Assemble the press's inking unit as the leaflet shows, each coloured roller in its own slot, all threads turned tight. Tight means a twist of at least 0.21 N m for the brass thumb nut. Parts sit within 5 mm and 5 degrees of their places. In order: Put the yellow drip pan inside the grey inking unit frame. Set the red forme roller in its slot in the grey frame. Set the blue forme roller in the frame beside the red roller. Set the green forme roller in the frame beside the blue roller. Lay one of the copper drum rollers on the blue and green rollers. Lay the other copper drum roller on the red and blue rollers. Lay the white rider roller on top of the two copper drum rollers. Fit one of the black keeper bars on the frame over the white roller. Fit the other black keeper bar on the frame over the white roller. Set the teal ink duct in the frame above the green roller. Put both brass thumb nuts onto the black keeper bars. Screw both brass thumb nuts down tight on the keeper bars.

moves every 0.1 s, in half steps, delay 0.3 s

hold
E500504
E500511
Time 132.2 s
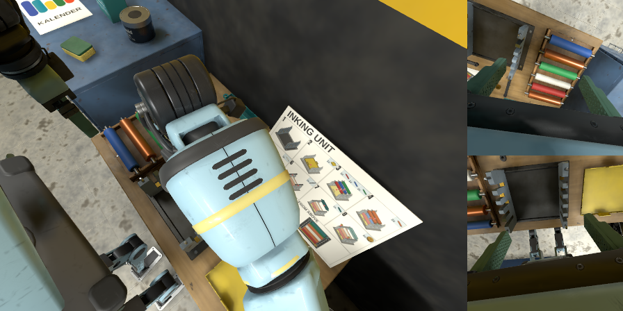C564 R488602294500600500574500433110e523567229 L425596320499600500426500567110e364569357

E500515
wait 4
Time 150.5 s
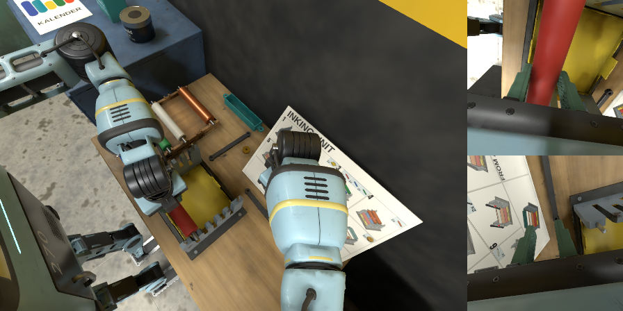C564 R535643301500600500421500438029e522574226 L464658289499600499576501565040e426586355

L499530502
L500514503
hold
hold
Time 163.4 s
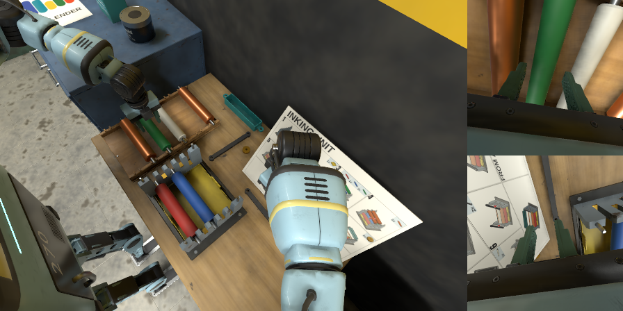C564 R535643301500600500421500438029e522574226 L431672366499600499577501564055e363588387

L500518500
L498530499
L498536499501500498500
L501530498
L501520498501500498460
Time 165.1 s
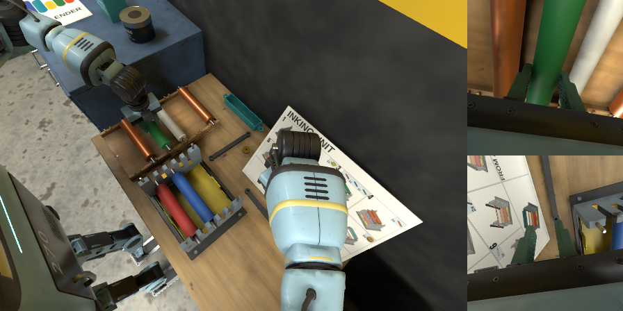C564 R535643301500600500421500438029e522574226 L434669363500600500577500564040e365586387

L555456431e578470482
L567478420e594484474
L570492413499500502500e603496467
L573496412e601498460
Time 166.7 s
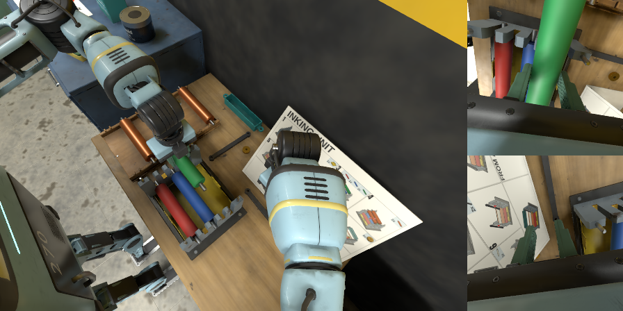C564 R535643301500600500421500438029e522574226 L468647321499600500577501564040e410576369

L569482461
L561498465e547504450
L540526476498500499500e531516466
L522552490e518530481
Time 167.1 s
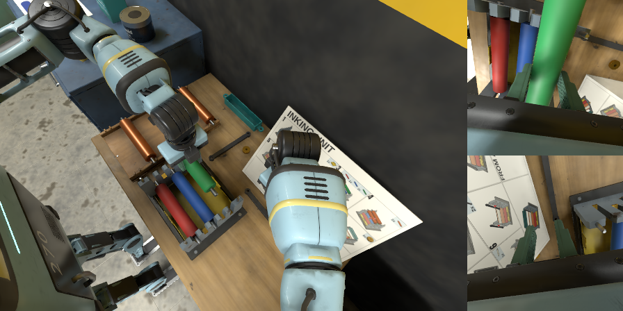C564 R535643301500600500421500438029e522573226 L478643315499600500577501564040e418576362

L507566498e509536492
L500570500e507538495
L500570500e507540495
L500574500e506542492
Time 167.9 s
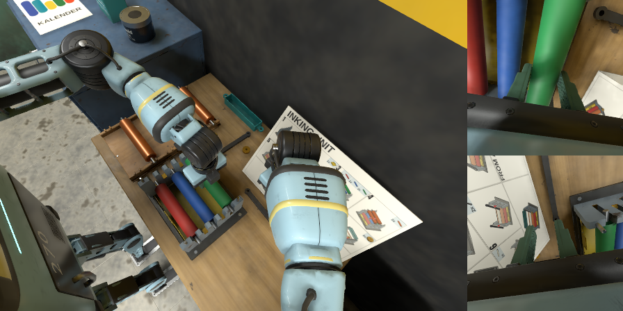C564 R535643301500600500421500438029e522574226 L488666310499600499577501564040e427589353

L500506500e501504498
hold
hold
hold
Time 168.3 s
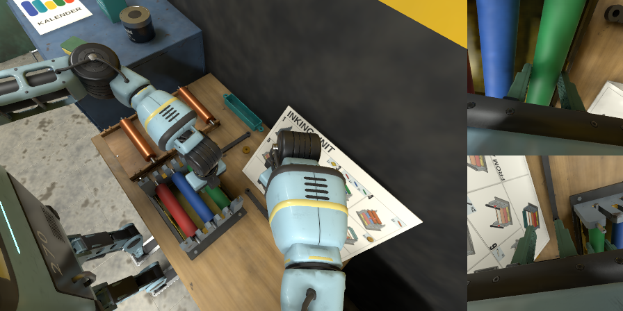C564 R535643301500600500421500438029e522574226 L488675310499600499577501564040e428594351

L500498500
hold
hold
hold
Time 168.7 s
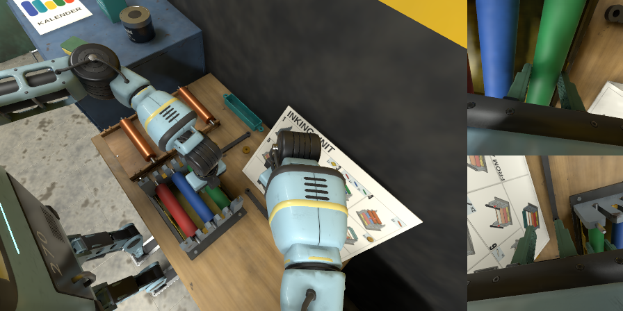C564 R535643301500600500421500438029e522574226 L488675310499600499577501564040e428594351

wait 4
L500500500500500500510
L500500500500500500506
hold
hold
L500498500
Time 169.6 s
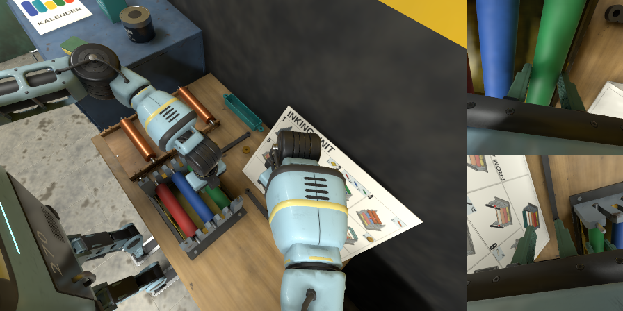C564 R535643301500600500421500438029e522573226 L488675310499600499577501564043e428594351

L499486502
L498468506500500500513
L496436515
L495408525
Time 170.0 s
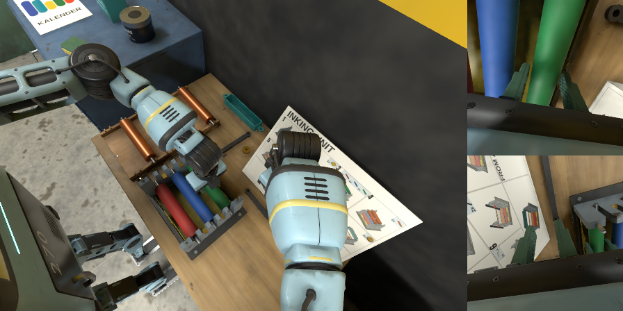C564 R535643301500600500421500438029e522574226 L488675310499600499577501564046e428594351

L493392530e478434526
L491390539e474432528
L490402552
L486428567
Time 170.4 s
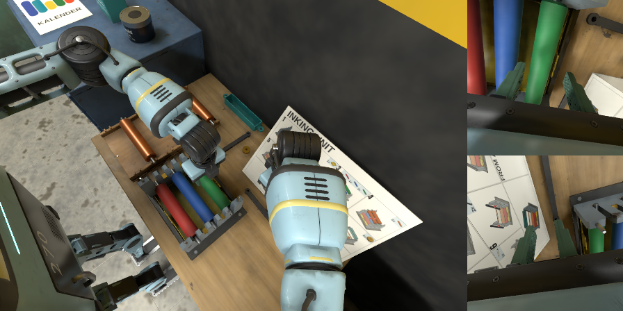C564 R535643301500600500421500438029e522573226 L487659314500600499577501564059e425587355

L483454590
L478484607e447492545
L476510613e446502543
L476526613
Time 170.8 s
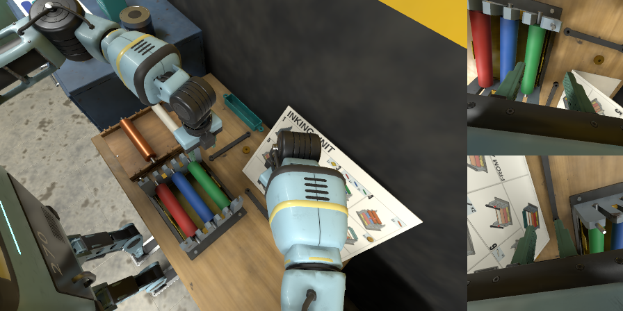C564 R535643301500600500421500438029e522574226 L485640327500600499577501564059e418575362

L479546610
L480558605
L479562603
L479564603e473532517
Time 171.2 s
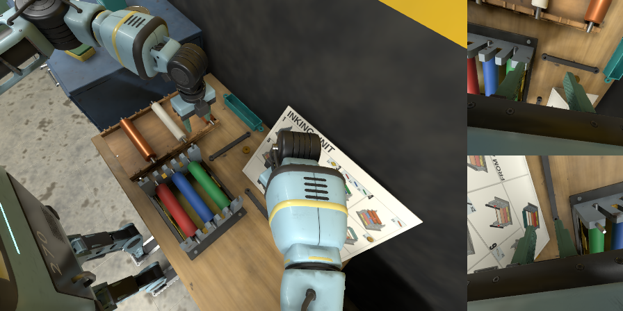C564 R535643301500600500421500438029e522574226 L480643351499600499577501564059e407576372

L480564605501500498500e480530512
L479564603
L480560598
L483556590
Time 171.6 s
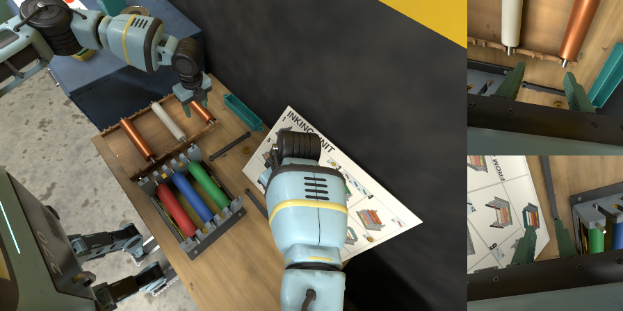C564 R535643301500600500421500438029e522574226 L475657374499600499577501564059e400584377

L489540566
L494526539
L497510516
L499502504
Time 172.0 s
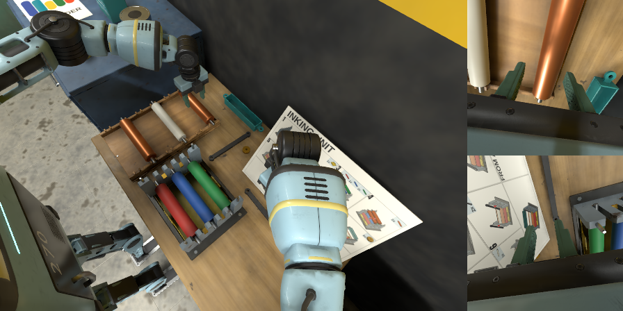C564 R535643301500600500421500438029e522574226 L470670395499600499577501564059e398593377

hold
hold
L500510500
L500520500
L500534500
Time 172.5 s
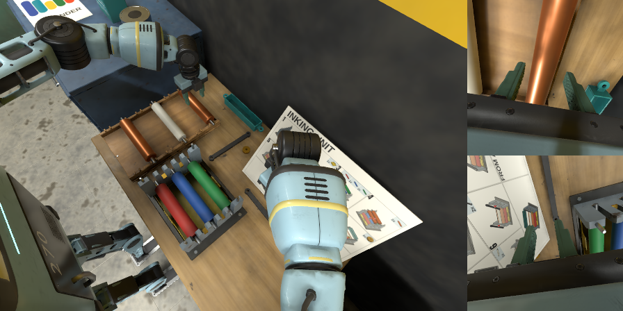C564 R535643301500600500421500438029e522573226 L470672399500600500577501564059e399595377

L500540503
L499536502501500498500
L500524500501500498460e503506497
L500512500500500500460
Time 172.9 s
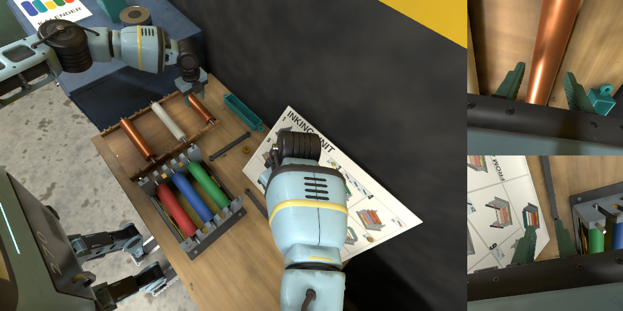C564 R535643301500600500421500438029e522573226 L470676399499600500577501564059e400598376

L500502500500500500460
L502500501500500500490
L501498498500500500490
L501486496500500500490
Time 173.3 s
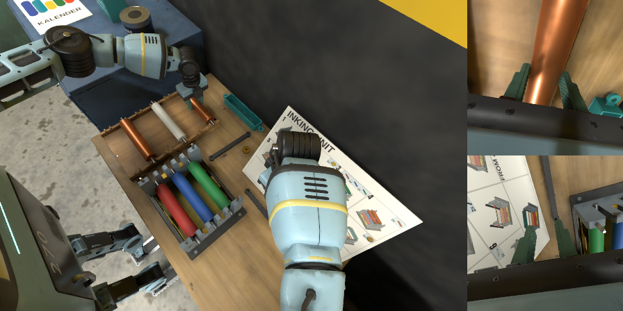C564 R535643301500600500421500438029e522573226 L469682399500600500577500564044e401600375

L501470490
L501436480
L500408466
L500390456e475436518
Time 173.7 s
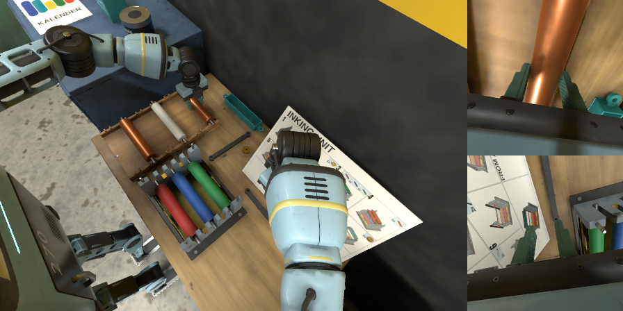C564 R535643301500600500421500438029e522574226 L469682398499600500577501564044e401600375

L500388450e478434513
L500390448e482440509
L498396443e486446504
L500412432e492454501
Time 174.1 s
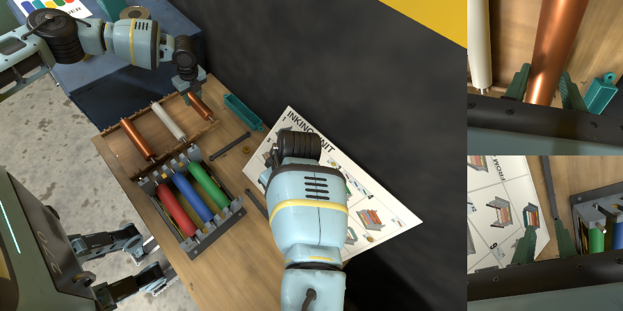C564 R535643301500600500421500438029e522573226 L469665392500600500577500564044e396590379

L499432421e497462497
L498462402e504476495
L502480392e515482492
L500494385e523490488
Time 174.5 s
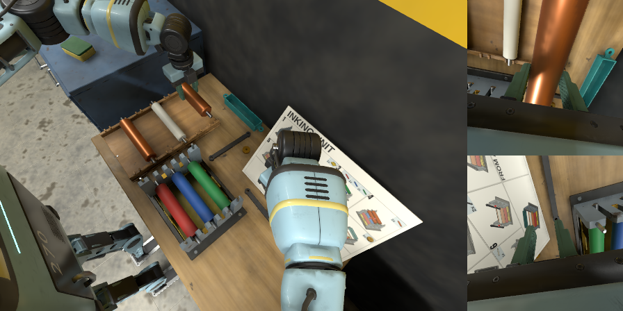C564 R535643301500600500421500438029e522573226 L469644379500600500577500564044e392578380

L500494385e530490483
L500502385e535492480
L498514387e543500476
L498522394e547506474
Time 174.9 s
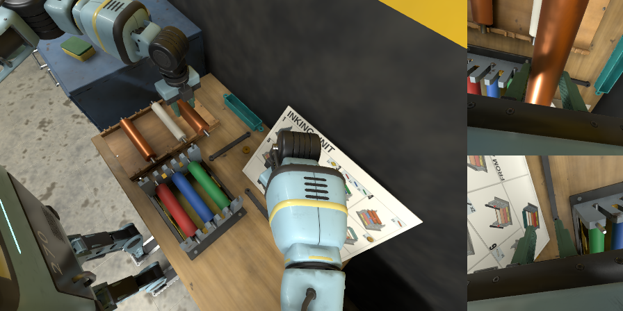C564 R535643301500600500421500438029e522574226 L469640357499600500577500564044e395575378

L500524403e546508473
L499522429e536508475
L500512456e523504482
L500502479e512502492
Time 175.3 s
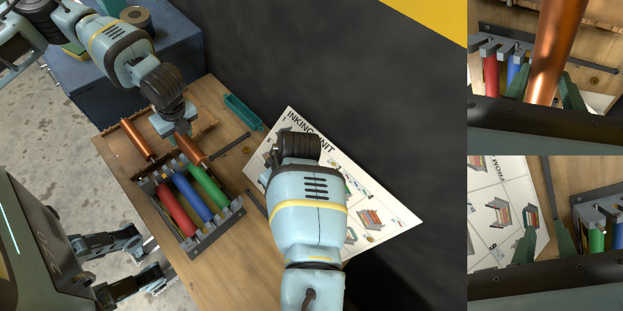C564 R535643301500600500421500438029e522574226 L469643332500600500577500564044e404575373

Le504502498
hold
hold
L509494489
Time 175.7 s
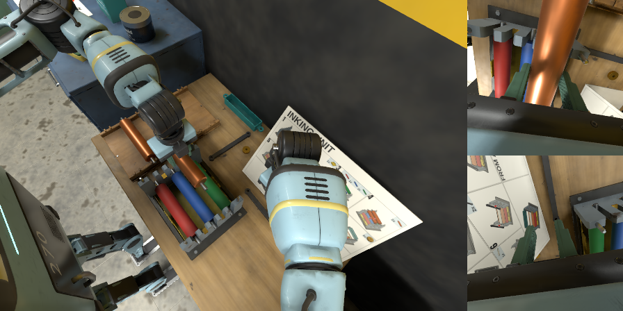C564 R535643301500600500421500438029e522574226 L469647321500600500577501564044e410576369

L521490475
L536484457
L547484440e551492451
L547494440e553498446
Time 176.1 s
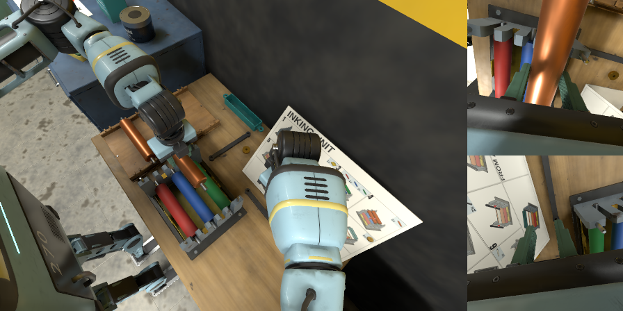C564 R535643301500600500421500438029e522574226 L470647320500600499577501564044e411577369

L541510451e544510453
L524534471e530522470
L510552488e518530484
L503558497e509534492
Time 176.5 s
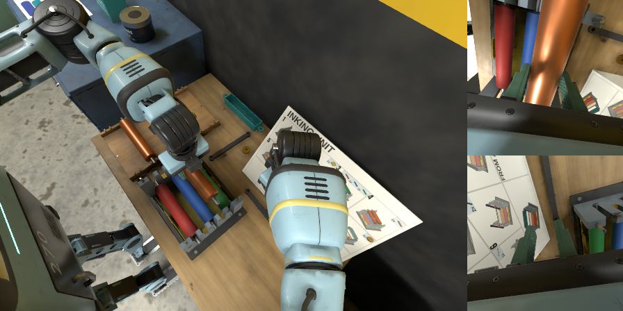C564 R535643301500600500421500438029e522573226 L479645309499600500577501564044e421576359

L500558500e505534494
L499556502e505532494
L499552502e505528494
L499534502500500500500e504520495
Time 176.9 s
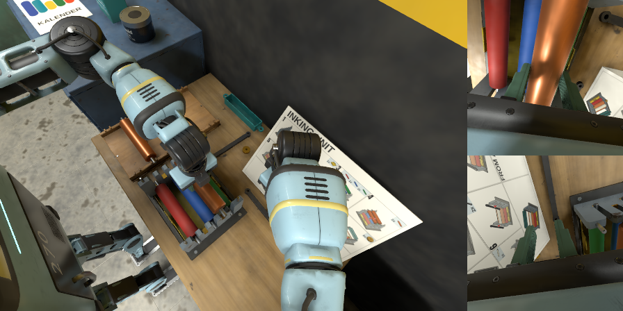C564 R535643301500600500421500438029e522573226 L483656305500600500577500564044e426583355

L500512500e503508497
L500502500e501502498
Le501500498
hold
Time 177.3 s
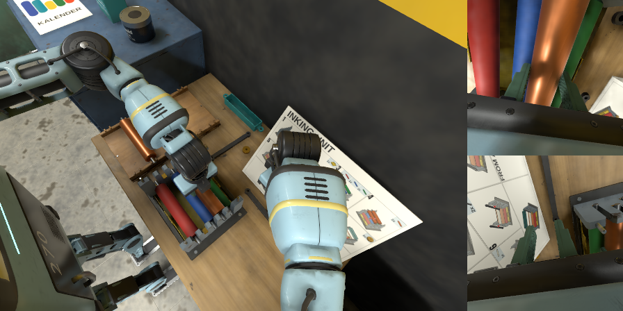C564 R535643301500600500421500438029e522573226 L482668305499600500577501564044e427589354

hold
L502500501502500501510
L502500501502500501506
L499500502
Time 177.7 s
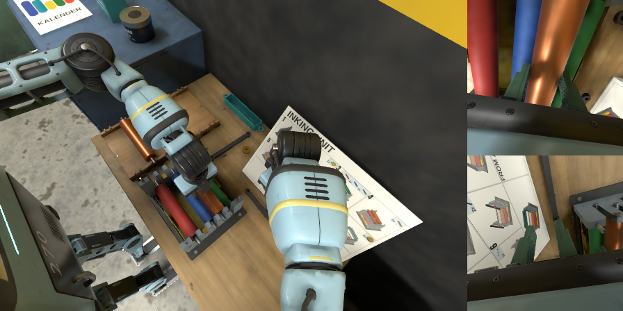C564 R535643301500600500421500438029e522573226 L482668305500600499577501564044e426590354

hold
L499500502
L499486502
L493470505500500500509
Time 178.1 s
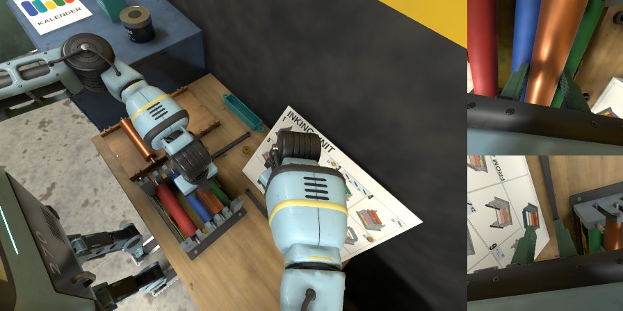C564 R535643301500600500421500438029e522573226 L482669305500600500577501564050e427590353

L481444513
L467426524e469448537
L448426540
L432444553
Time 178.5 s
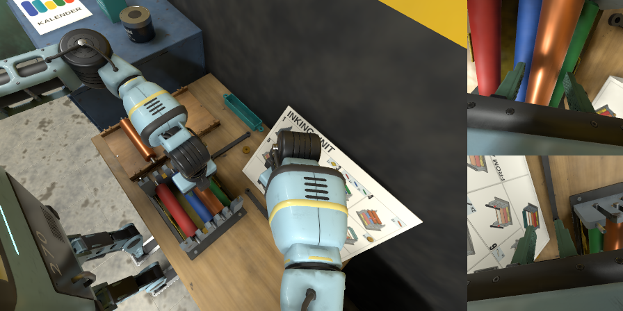C564 R535643301500600500421500438029e522573226 L481664306499600500577501564059e426588354

L419468565
L413492573e411484566
L409514575
L410528573502500501500
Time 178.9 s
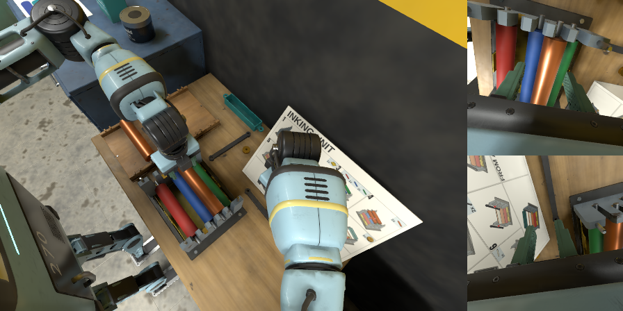C564 R535643301500600500421500438029e522573226 L469650315500600500577500564059e416578365

L411540572
L414546572e401518537
L415548570e399518530
L415548570e396520522
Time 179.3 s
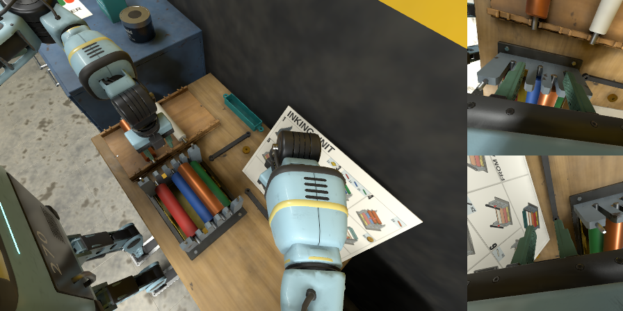C564 R535643301500600500421500438029e522574226 L449653332500600500577500564059e395578379

L418548567e396522515
L425542562e403518507
L442534545
L464520530
